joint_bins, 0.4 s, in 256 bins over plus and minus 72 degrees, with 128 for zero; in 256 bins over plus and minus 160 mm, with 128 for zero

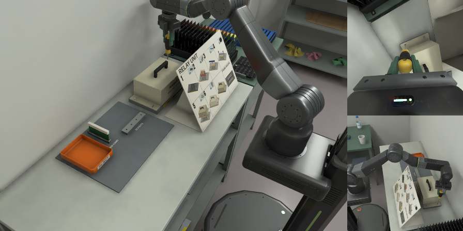R joints 16 64 34 0 82 93, 728 -264 195, -1 0 -100, -95 32 1, 31. Torso joints 527. Base. Camera 74 901 934, 34 -66 -68, -87 -50 5

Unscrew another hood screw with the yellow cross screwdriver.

128 129 127 128 129 47 51 128 128 128 128
